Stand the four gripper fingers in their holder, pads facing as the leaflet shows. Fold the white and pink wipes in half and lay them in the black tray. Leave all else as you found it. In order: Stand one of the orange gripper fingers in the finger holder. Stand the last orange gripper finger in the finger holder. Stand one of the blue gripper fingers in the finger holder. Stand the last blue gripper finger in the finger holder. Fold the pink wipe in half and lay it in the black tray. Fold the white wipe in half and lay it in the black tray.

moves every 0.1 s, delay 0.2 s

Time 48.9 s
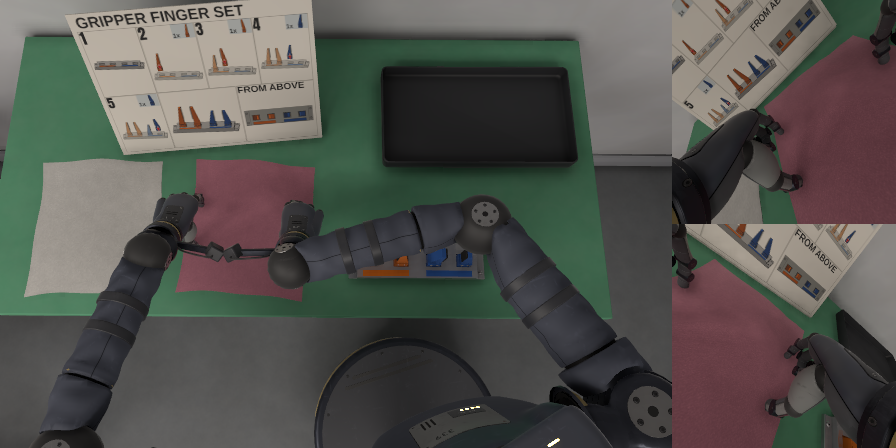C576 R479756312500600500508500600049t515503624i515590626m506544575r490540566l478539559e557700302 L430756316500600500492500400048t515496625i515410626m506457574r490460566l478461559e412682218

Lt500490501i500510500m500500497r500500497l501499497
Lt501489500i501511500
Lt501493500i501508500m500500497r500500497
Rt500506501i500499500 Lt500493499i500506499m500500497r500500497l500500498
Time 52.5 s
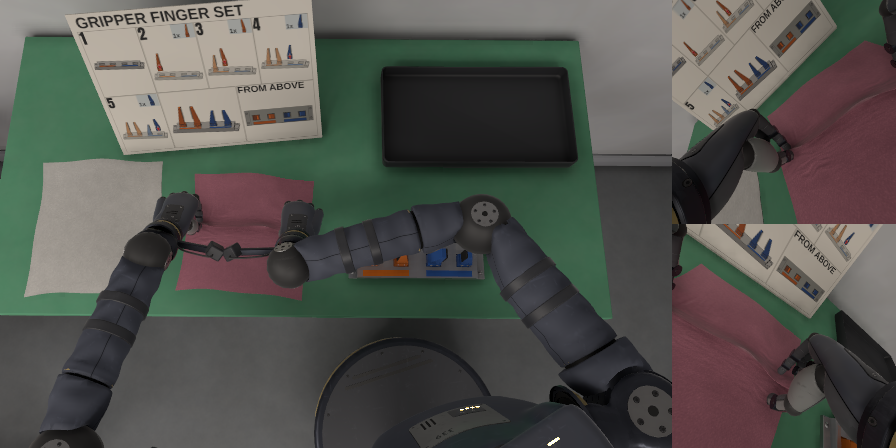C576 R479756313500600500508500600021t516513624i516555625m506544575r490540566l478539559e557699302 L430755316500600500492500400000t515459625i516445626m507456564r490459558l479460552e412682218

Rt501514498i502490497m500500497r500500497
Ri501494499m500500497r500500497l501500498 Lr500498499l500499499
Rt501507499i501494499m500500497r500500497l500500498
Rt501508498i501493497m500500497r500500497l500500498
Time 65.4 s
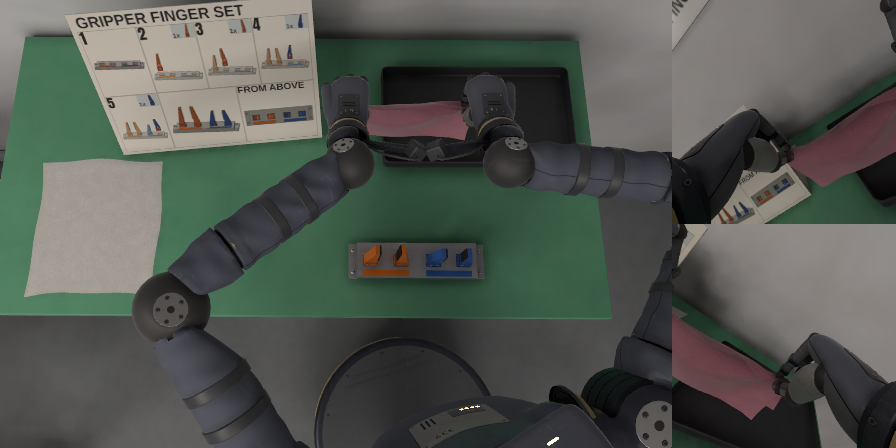C576 R562712363500593537499463593000t515531624i517547624m506545564r490542557l478542552e644677302 L512712363500593537501537407000t516460625i517445626m507455564r490457557l478459552e454666269

R541502525504500500500 L541502525504500500500
R539504526504500500500 L539503526504500500500
R531506528504500500500 L531505528504500500500e539527514
R522507529504500500500 L522507529505500500500e534534511
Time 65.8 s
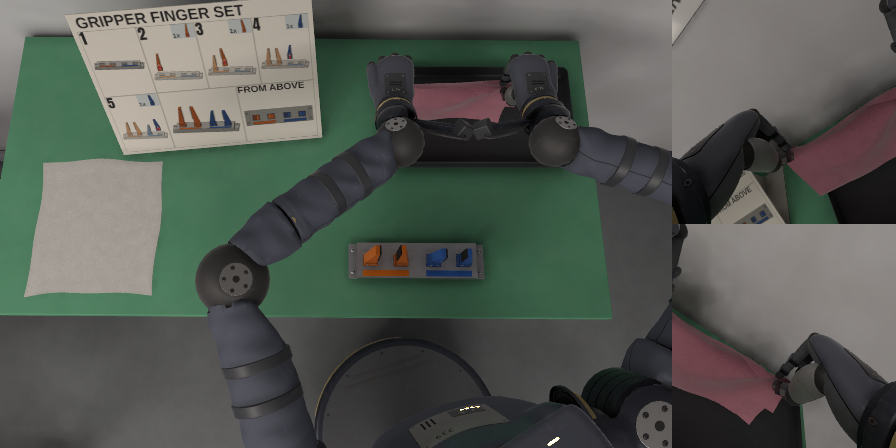C576 R580713374500591542499458591000t515531624i517547624m506545564r490542557l478542552e654679294 L530713374499591541501542409000t516460625i517445626m507455564r490457557l478459552e473671277

R512510530504500500500 L510511530505500500500e531532508
R505511529504500500500 L503512530504500500500e530526504
R500514525504500500500 L500515526504500500500
R500516520 L499517520504500500500
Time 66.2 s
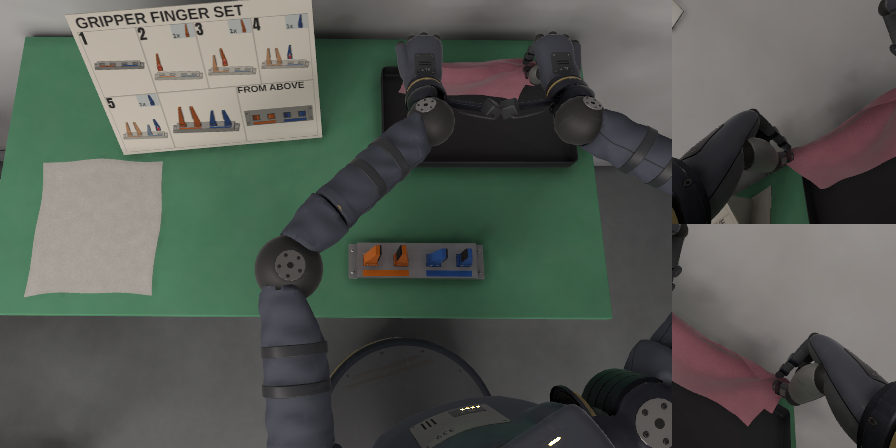C576 R589716387500588547499453588000t515531624i517547624m506545564r490542557l478542552e654682295 L539716386499589546501546411000t515460625i517445626m507455564r490457557l478459552e488684281

R500518508502500500500 L498518509
R499518497e500504500 L498518498
R499519488499501500500 L499519489499500500500
R500520483497500500500 L499521483497500500500
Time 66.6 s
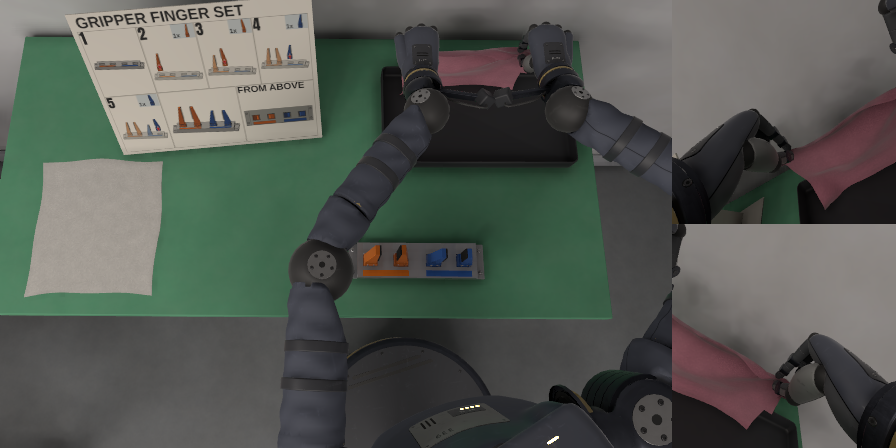C576 R589724394500587550499450587000t515531624i517547624m506545564r490542557l478542552e652685297 L539724393500587549500549413000t515460625i517445626m507455564r490457557l478459552e493690281

R501522480495500500500 L500523480495500500500e483516498
R500523478494500500500 L500523478494500500500
R499523477493500500500 L500522477494500500500
R500523477493500500500 L499522477494500500500
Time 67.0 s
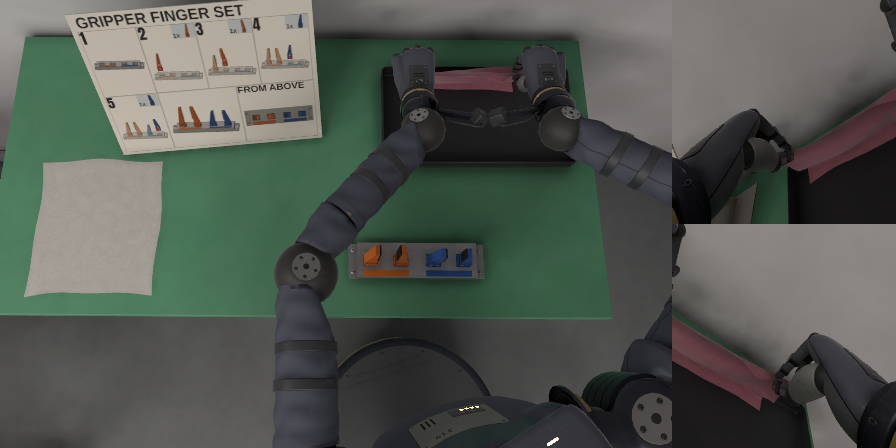C576 R589733386500589545499455589000t515531624i517547624m506545564r490542557l478542552e654687295 L539733386500589545501545411000t515460625i517445626m507455564r490457557l478459552e486695280

R500522477494500500500 L500523477493500500500
R501523477494500500500 L500523478493500500500
R501523477494500500500 L500523478494500500500
R500523478493500500500 L500522478494500500500e490506497
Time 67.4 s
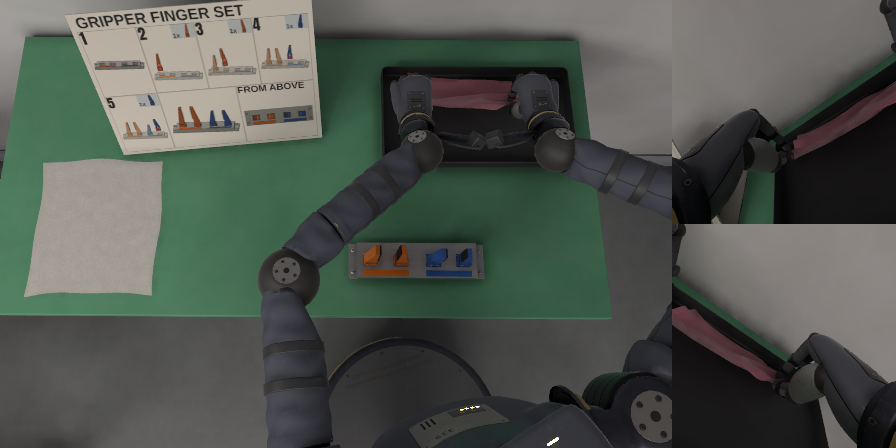C576 R589744375500593536499464593000t515531624i517547624m506545564r490542557l478542552e657689292 L539745374499594535501535406000t515460625i517445626m507455564r490457557l478459552e480700279

R499518482494500500500 L500519481495500500500e493504498
R500513487496500500500 L500513487496500500500
R500507493 L500507493
R500502497 L500502497
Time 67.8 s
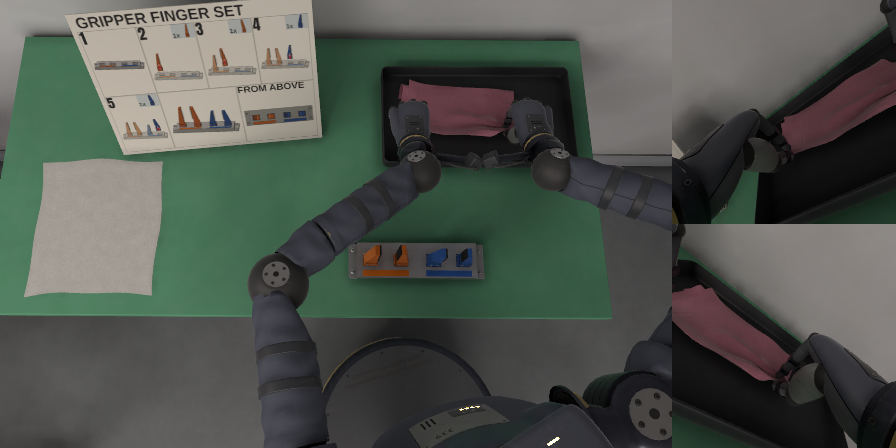C576 R589753367500596528499472596000t515531624i517547624m506545564r490542557l478542552e658691291 L539753366500596529501529404000t515460625i517445626m507455564r490457557l478459552e477702278

hold
R500500500
Rm500499501 Lt500490497r500501500
Rt501505499i500499500m500499503r500499502l500500501 L500500500t500496498i500504498m500501503r500501502l500500501
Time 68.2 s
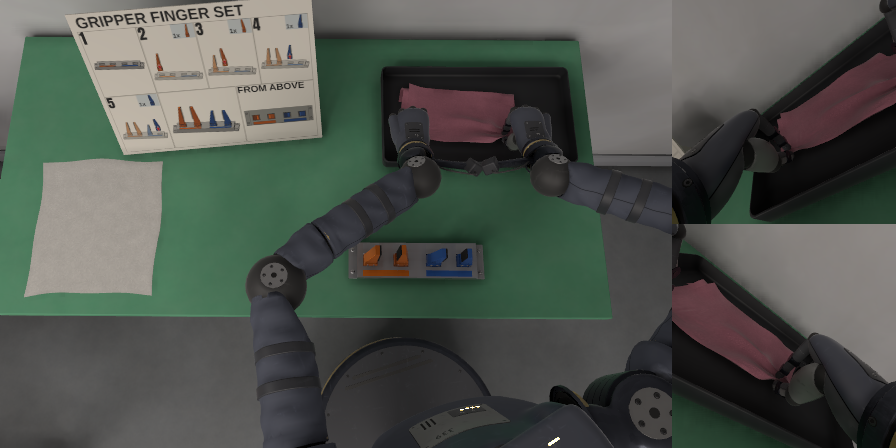C576 R589753366499596527499473596000t515531624i517547624m506545564r490542557l478542552e658691291 L539753365499596528501528404000t515460625i517445626m507455564r490457557l478459552e476703278

R500500498t500500499i498511501m500500506r500499504l500500503 L500500499t499505499i499495499m500500506r500502506
R500500495t500497500i497520502m500500506r500498507l500499504 L500500496t500512499i499489499m500502507r500501504l500501504
R500500493t500495500i498518500m500500506r500499506l501498506 L500500493t500513500i499489500m500500502
R500499490i499511500m500499504r500499505l501498504 L500499489m500500502r500500502
R500496489i500503500m500499503r500500502l500499503 L500496489m500500502l500500502
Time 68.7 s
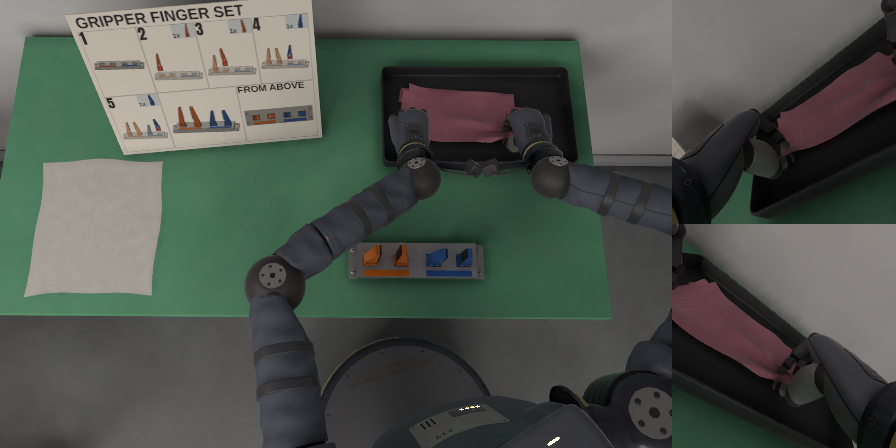C576 R589753364500596528499472596010t515529624i515563626m506544571r490540564l479540556e659691290 L539753364500596528501528404008t515469624i515436625m507457571r490459562l478460556e475703277

R500489494r500500501e504493497 L500489494499500500500m500500502r500500502
R499480501l500500501 L499479501m500500502r500500502l500500502
R498469503499500500500 L499469504499500500500m500500502
R496462501498501500500 L496462503498501500500l501500501e495477502
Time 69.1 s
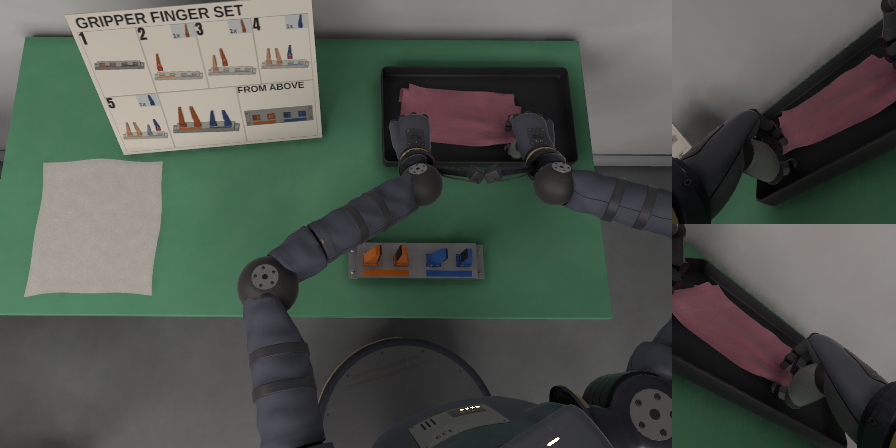C576 R589749362499596528499472596013t515527624i515567626m506543574r490540566l478539559e660689289 L539749361499596527501527404013t515473624i515433626m507456573r490459564l478460558e473701277

R487461493498502500500 L487461497498502500500t500499500r500501501e483475498
R476465484498504500500 L477465490497504500500l501501501e473479494
R466473474497506499500 L467473484497505500500e462482488
R460479468497507499500 L461479479497506500500
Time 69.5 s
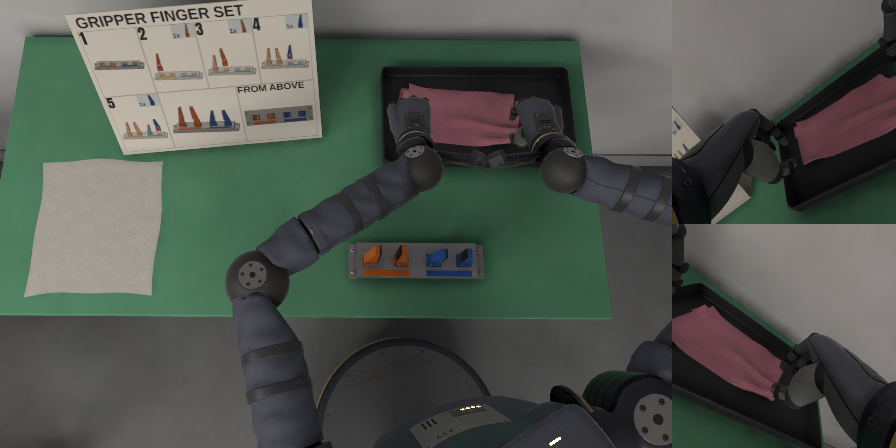C576 R584733359500597525502475597013t515527624i515567626m506543574r490540566l479539560e658684291 L534733360500597524498524403013t515473624i515433626m507457574r490460566l479460559e467691277

R458482465497507500500e465486527 L460483477496507500500
R457483465497507501500 L460483477496507500500
R458484465497507500500 L460484477497507500500
R457484464496507500500e449487525 L460484477497507500500
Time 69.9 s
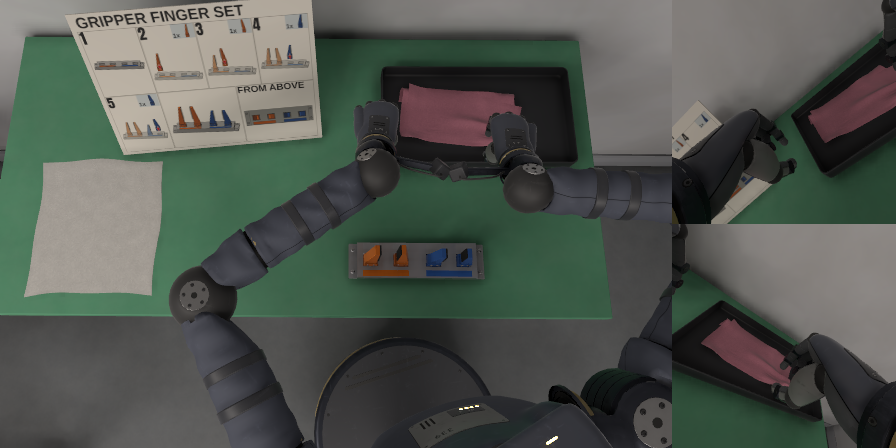C576 R564724342502598520514480597013t515527624i515567626m506543574r490540566l479539560e643679302 L515724349502598519487519403013t515472624i515433626m507457574r490460566l479461560e448686268

R457484465496507500500e445473519 L460484477496507501500
R459484466496507500500e445461511 L461484478496507501500
R466487472497506500500e452460503 L467487481497506500500
R475490479498504500500e465467498 L476489486498505500500
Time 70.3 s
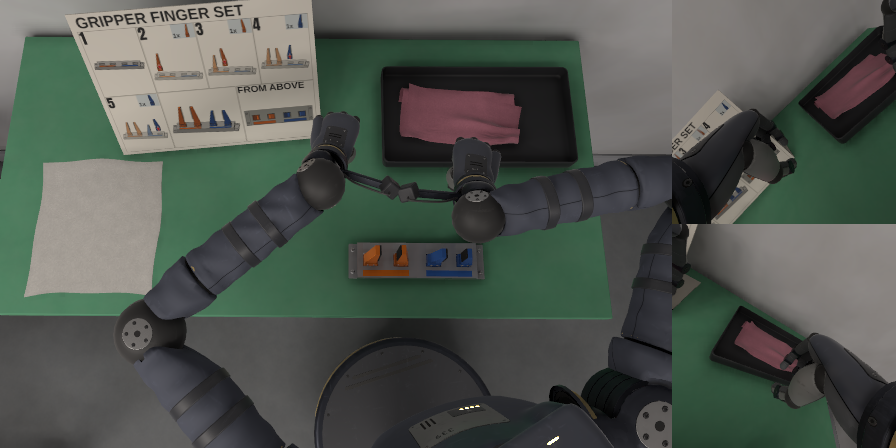C576 R548718329504599515523484596013t515527624i515567626m506543574r490540566l479539560e620668311 L500718340503599515478515404012t515472624i515433626m507457574r490460566l479461560e433683255

R488495489e482481497 L488495493
L498499499
R501500501
hold
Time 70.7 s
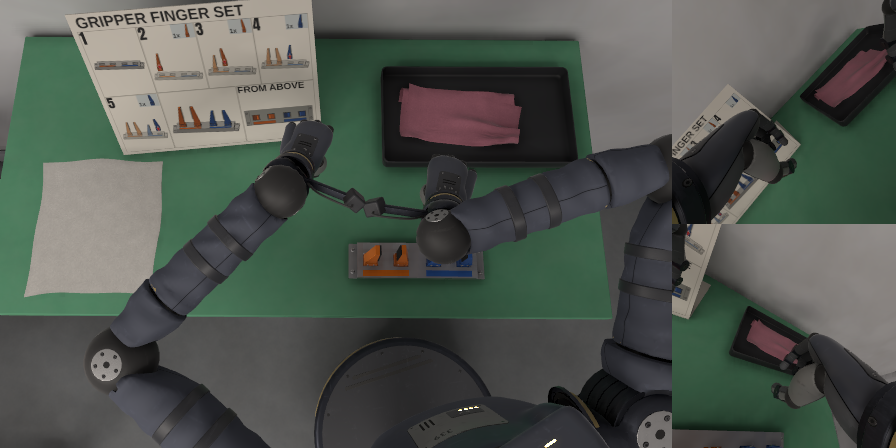C576 R541715323505599514526486595013t515527624i515567626m506543574r490540566l479539560e610659310 L493715336504599513473514405012t515472624i515433626m507457574r490460566l479461560e428682250

B500500501
B504500507
B511500518
B519501531
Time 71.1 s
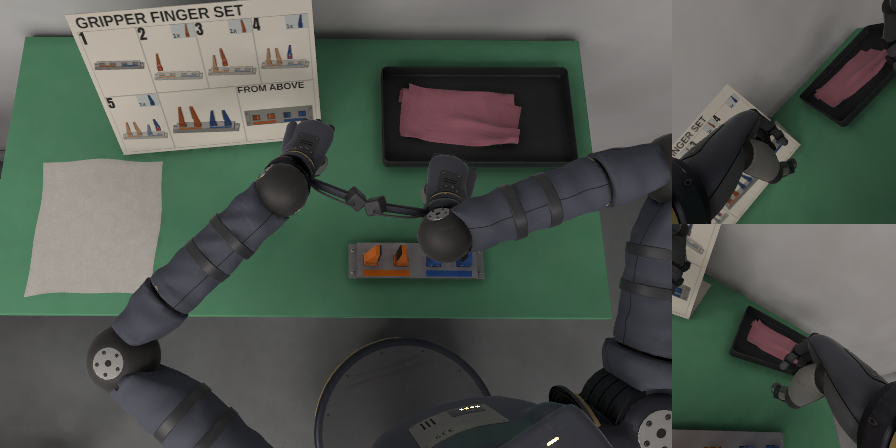C576 R540715323504599513526486596013t515527624i515567626m506543574r490540566l479539560e609659311 L492715336504599513474514404012t515472624i515433626m507457574r490460566l479461560e428682250

L497502502 B526501542
R497501501 B533501552
R497500500 B538502560
L499500500 B542503569
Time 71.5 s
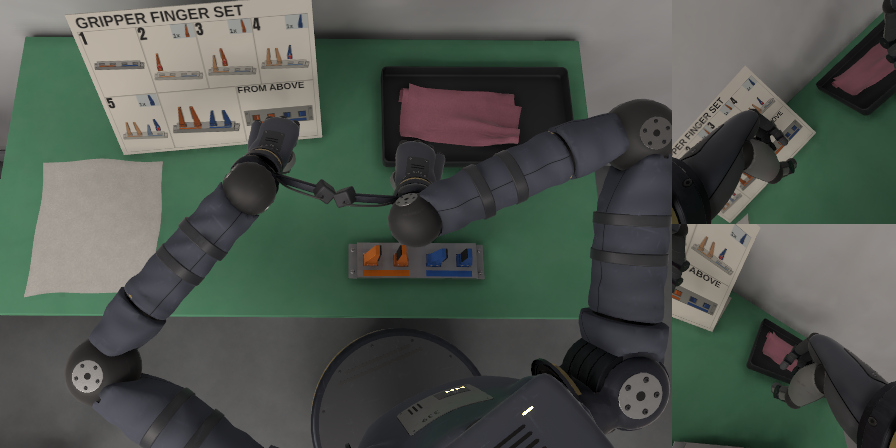C576 R522715331502599514514486598013t515527624i515567626m506543574r490540566l479539560e592659327 L472715338502599513486513402012t515472624i515433626m507457574r490460566l479461560e419682245

B545503573
R498500500500500500500 L498500499 B547503574
R499500500 B547503575
L500500499 B546503575
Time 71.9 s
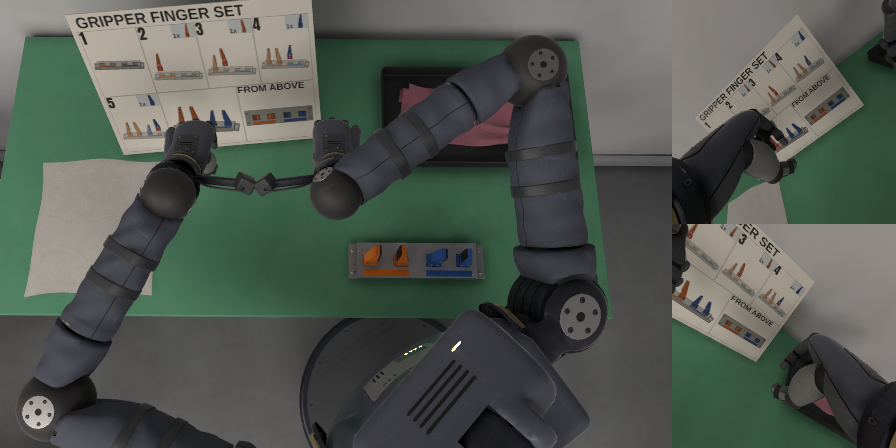C576 R486715339499599514492486599013t515527624i515567626m506543574r490540566l479539560e555659350 L436715335499599513507513401012t515472624i515433626m507457574r490460566l479461560e404682232

B543503571
B540503564
B535502556
L502499500 B529502546
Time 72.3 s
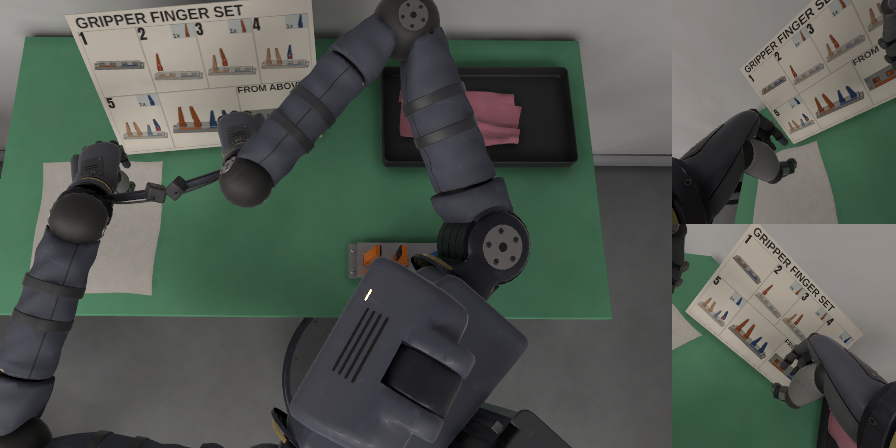C576 R445715339496599513469486594013t515527624i515567626m506543574r490540566l479539560e514659365 L398715323496599513531513406012t515472624i515433626m507457574r490460566l479461560e393682217

R503499500 B522501535
B515501523
L502499501 B507501511
R502499501
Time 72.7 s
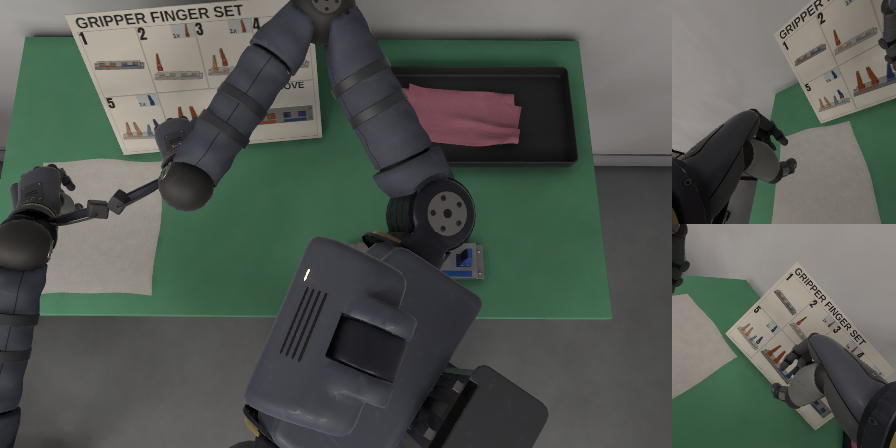C576 R430715336495599513461486591013t515527624i515567626m506543574r490540566l479539560e492659369 L384715316495599512539513409012t515472624i515433626m507457574r490460566l479461560e388682209

hold
L502499500
L500500500
hold
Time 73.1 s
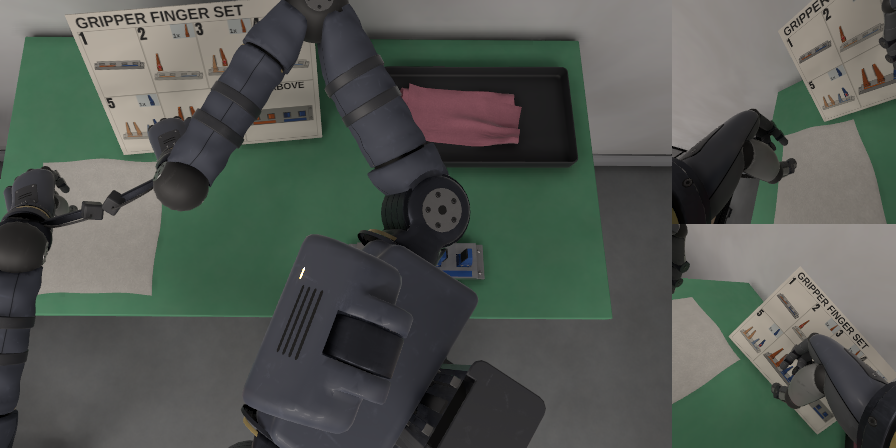C576 R430715336495599513460486591013t515527624i515567626m506543574r490540566l479539560e492659370 L384715316495599512540513409012t515472624i515433626m507457574r490460566l479461560e388682209

hold
R501500500
hold
hold
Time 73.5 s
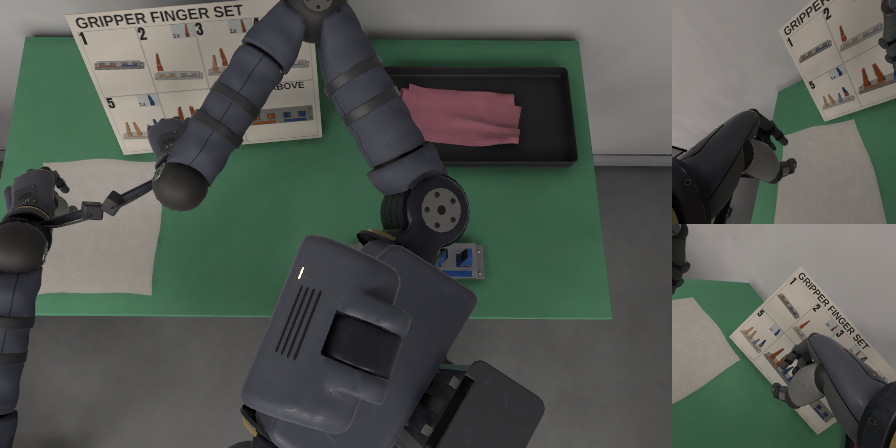C576 R430715336495599513460486591013t515527624i515567626m506543574r490540566l479539560e492659370 L384715316495599512540513409012t515472624i515433626m507457574r490460566l479461560e388682209

R491506490499506500500t500498500i500502500e484496488 L489506501499506500500t500502500i500499500 B500500500
R481512480498513500500t500490500i500510500e466500476 L477513501498513500500t500510500i500491500
R470519470497519499500t500482500i500518500e451511465 L463520500497518499500t500518500i500482500
R463526464496522499500t500480500i500520500e447520459 L455526501497522499500t500521500i500479500
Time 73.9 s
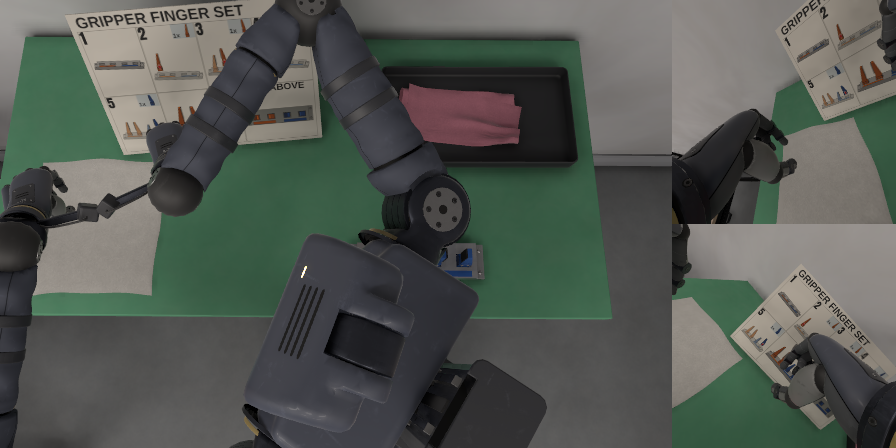C576 R426717332496599512469487594018t515524624i515570626m506543574r490540566l479539560e485658365 L380718317496599511531512406017t515476624i515431626m507457574r490460566l479461560e388684209

R463533467495519499500e454526460 L456533501496520499500
R467538475495514500500e466529467 L462537500496515500500
R472540485495508500500e477528476 L469540498496508500500
R475541491496503501500e484528483 L474540496496503501500
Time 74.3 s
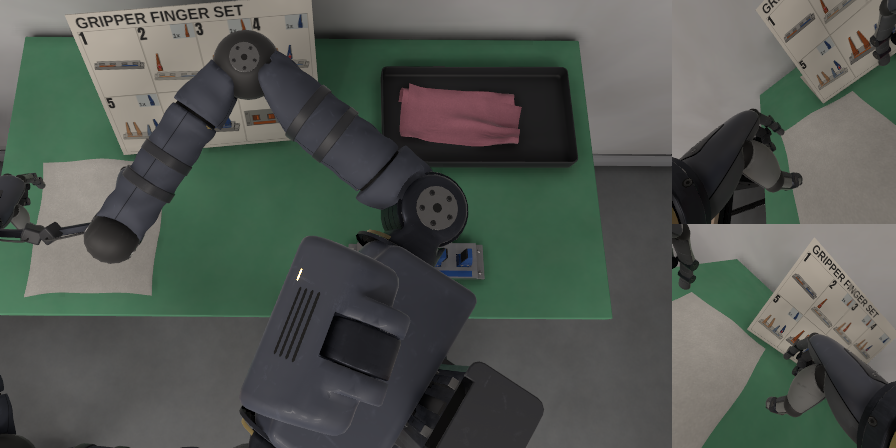C576 R411731318500600506496494600047t515504624i515590626m506543574r490540566l479539560e465669348 L361731316500600506504506400048t515496625i515410626m507457574r490460566l479461560e388691216

R480535495497501501500e490524489 L479535496496501501500
R486526497497500501500e494517493 L485527497
R493514500e497507496 L493515498
Re499502499
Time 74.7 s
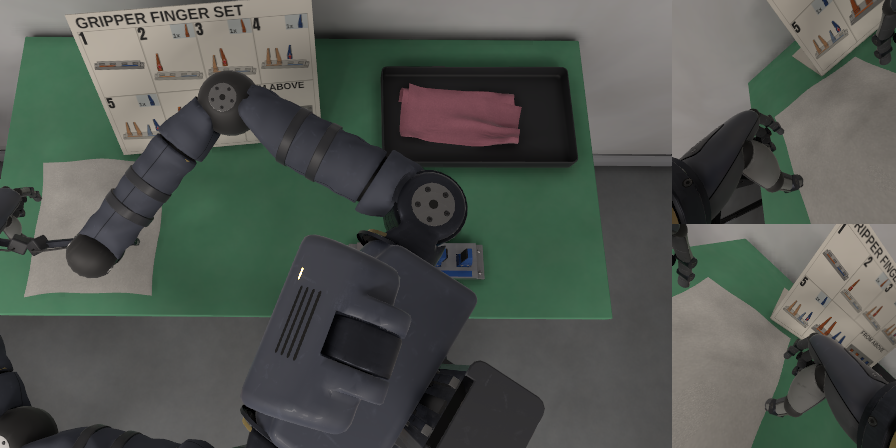C576 R402746315500600500500500600048t515503624i515590626m506543574r490540566l479539560e460679342 L352747315501600501501501400049t515497624i515410626m507457574r490460566l479461560e390698223

hold
L500499500499500500500
R500500500
hold
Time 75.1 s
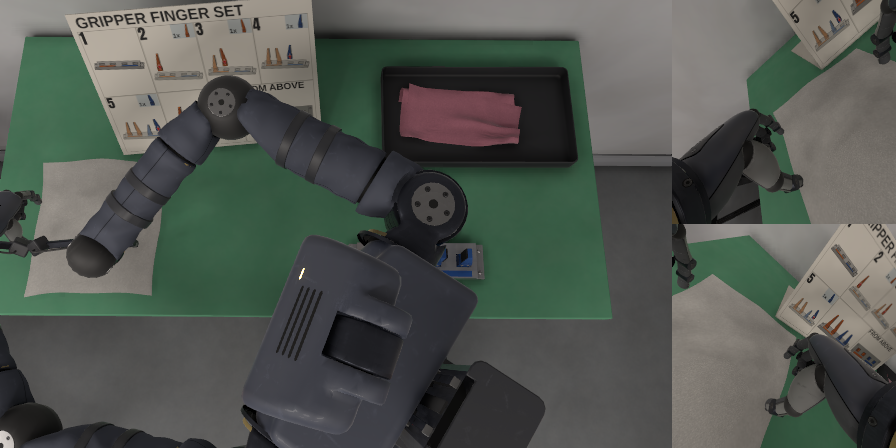C576 R401747315500600500499500600048t515503624i515590626m506543574r490540566l479539560e459680342 L351748315500600500501500400049t515497624i515410626m507457574r490460566l479461560e390698223

R500501500 L500500499
R501505499500499500500 L501504499
R501510499e499512500 L501510498
R501514499e500519502 L501514498
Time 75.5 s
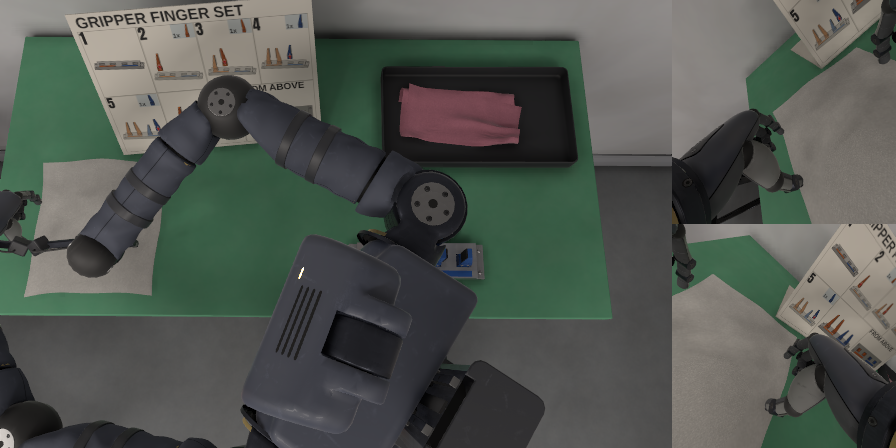C576 R401748315500600500499500600048t515503624i515590626m506543574r490540566l479539560e459680342 L351748314500600500501500400049t515497624i515410626m507457574r490460566l479461560e390698223

R501515500500500499500e500518500 L501515498500499501500
R501512500e499508499 L501511499
R501508499e500505499 L501509499e500505500
R500505499e500506500 L500505500e501503501
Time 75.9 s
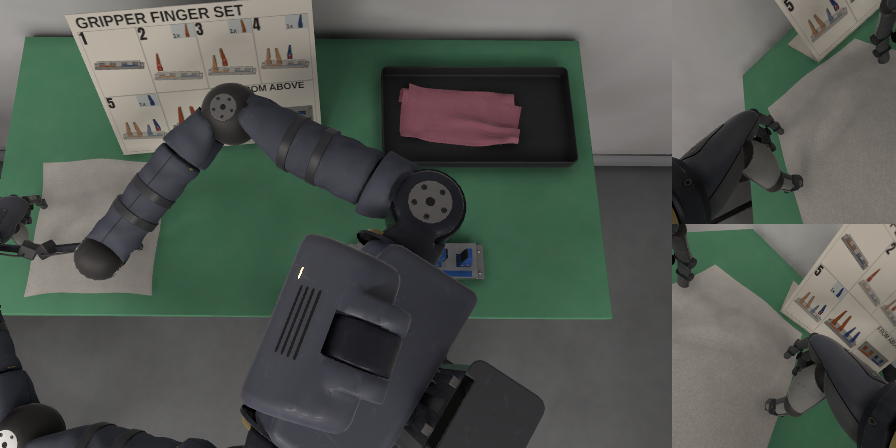C576 R402754315501600500498500600048t515503624i515590626m506543574r490540566l479539560e459687342 L352754314499600500502500400049t515497624i515410626m507457574r490460566l479461560e390701222

R500504500e501508501 L500504501
hold
hold
hold
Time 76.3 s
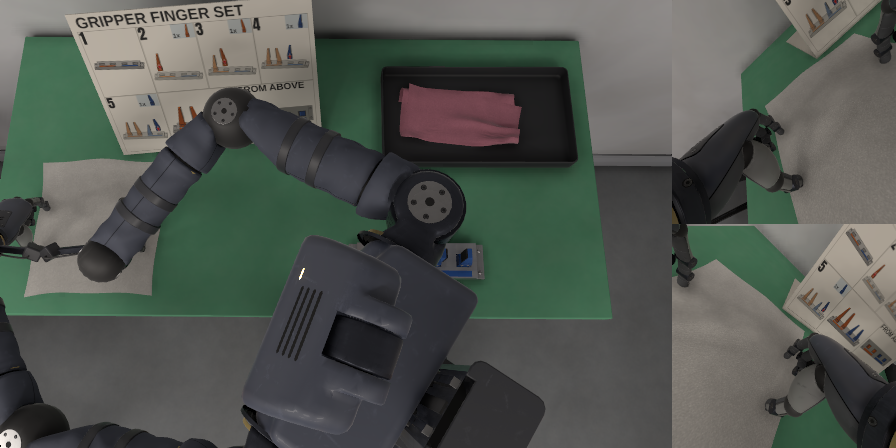C576 R402756315500600500498500600048t515503624i515590626m506543574r490540566l479539560e459689342 L352756314499600500502500400049t515497624i515410626m507457574r490460566l479461560e390702222

hold
Rt500506500i499497499 Lt500496500i500503500
Rt500507500 L500501500t500495500i500504500
Ri500495500
Rt500506500i500493500 Lt500495500i500504500
Rt500506500 Lt500495500i500504500
Ri500494500 Li500505500
